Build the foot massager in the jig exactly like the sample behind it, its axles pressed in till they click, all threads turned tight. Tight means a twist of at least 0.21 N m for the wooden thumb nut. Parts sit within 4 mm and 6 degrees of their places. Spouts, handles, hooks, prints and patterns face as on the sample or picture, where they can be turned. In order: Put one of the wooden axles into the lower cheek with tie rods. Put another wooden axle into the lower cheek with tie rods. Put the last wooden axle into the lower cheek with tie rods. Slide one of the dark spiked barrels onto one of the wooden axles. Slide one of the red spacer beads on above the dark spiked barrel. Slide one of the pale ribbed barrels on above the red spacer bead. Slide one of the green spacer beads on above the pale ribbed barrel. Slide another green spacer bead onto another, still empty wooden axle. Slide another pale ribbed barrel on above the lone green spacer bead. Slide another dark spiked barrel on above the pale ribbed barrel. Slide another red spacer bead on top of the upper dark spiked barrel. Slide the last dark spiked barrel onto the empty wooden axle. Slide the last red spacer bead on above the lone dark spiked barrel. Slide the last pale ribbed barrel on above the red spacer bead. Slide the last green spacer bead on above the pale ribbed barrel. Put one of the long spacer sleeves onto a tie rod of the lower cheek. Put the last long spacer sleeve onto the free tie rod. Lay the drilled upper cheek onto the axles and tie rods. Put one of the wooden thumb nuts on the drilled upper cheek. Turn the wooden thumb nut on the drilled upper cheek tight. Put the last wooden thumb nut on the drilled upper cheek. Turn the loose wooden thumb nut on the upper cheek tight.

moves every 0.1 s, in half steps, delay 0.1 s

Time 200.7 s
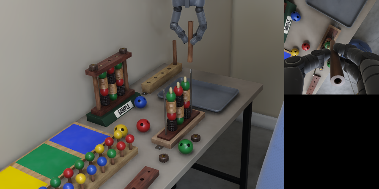C527 R526630601500600500598500481004t500487676i515512678m485516678e633526624

hold
R499498496i500497499m500495498
hold
hold
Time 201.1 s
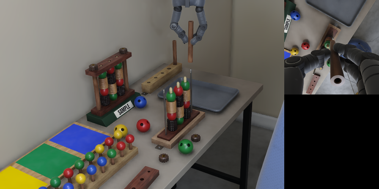C527 R526630601500600500598500481004t500487676i515512678m485516678e633526624

R500508500
R501520504499498498500
R502522506497500497500t500503499i500499500m500497499
R499520504e494510508
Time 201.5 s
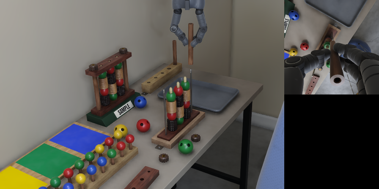C527 R526633602501600499598498482004t500487676i515512678m485516677e632527625

R500518500
R501518496
R501516498
R499514498
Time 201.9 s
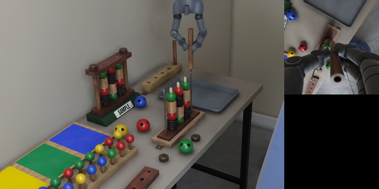C527 R526638602502600498598498481005t500487676i515513678m485516677e631528626

R499510498
R499506498
hold
R501498496
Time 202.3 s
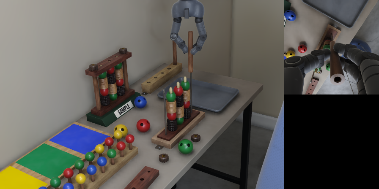C527 R526640603502600498598498481005t500487676i515513678m485516677e630530627

hold
hold
R499510498
R499526498
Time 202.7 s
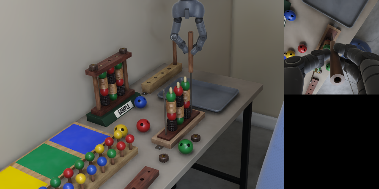C527 R526640602502600498598498481005t500487676i515513678m485516677e630530628

R499544498
R499560498e482526519
R499574498
R501584496
